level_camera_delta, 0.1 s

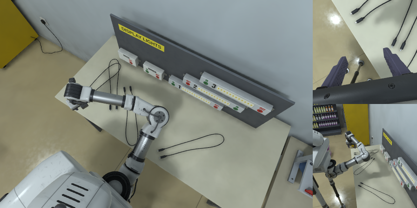R -386 908 406, -20 96 20, 79 3 62, 73. Base. Camera 1116, -1 91 41, 100 1 0

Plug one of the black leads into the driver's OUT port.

R548531531513512508489 B500500500
